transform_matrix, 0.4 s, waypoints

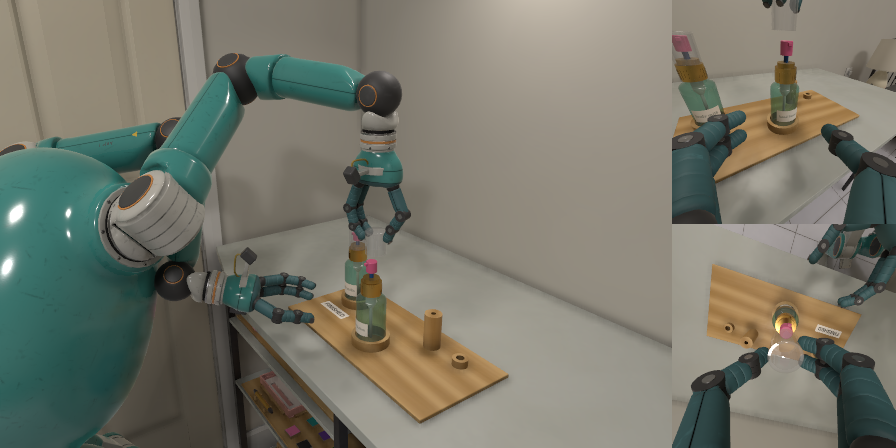R 364 -437 226, 0 0 -100, -1 100 0, 29, tips 0 -23 145, 12 23 146, -12 23 146. L 279 -342 95, 62 -75 -23, -77 -64 -1, 83, tips 0 51 146, 12 -49 146, -12 -50 146. Camera -326 -880 533, 75 57 -33, 61 -80 -1
right matrix: -1.000 -0.012 -0.004 0.364 -0.012 1.000 0.004 -0.437 0.004 0.004 -1.000 0.226; gripper: 0.029; thumb: 0.000 -0.023 0.145; index: 0.012 0.023 0.146; middle: -0.012 0.023 0.146
left matrix: 0.139 -0.770 0.622 0.279 -0.180 -0.638 -0.749 -0.342 0.974 -0.008 -0.227 0.095; gripper: 0.083; thumb: 0.000 0.051 0.146; index: 0.012 -0.049 0.146; middle: -0.012 -0.050 0.146

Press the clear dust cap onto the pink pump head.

right matrix: -1.000 -0.012 -0.010 0.355 -0.012 1.000 0.007 -0.434 0.010 0.007 -1.000 0.222; gripper: 0.014; thumb: 0.000 -0.002 0.137; index: 0.012 0.006 0.141; middle: -0.012 0.007 0.141
left matrix: 0.139 -0.770 0.622 0.280 -0.180 -0.638 -0.749 -0.342 0.974 -0.008 -0.228 0.095; index: 0.012 -0.050 0.146
